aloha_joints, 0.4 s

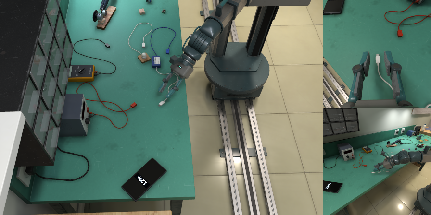R joints 36 86 89 84 -14 -32 -163, 694 -501 62, 58 -58 -58, -70 -71 0, 30. Torso joints 573. Base. Camera 1440 -525 1074, -55 1 -83, 1 100 0
[0.625, 1.504, 0.089, 0.084, -0.241, -0.565, -2.851, 0.31, 0.573, 0.000, 0.000, 0.000]

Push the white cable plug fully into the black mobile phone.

[0.632, 1.456, 0.100, 0.095, -0.248, -0.517, -2.842, 0.31, 0.573, 0.000, 0.000, 0.000]
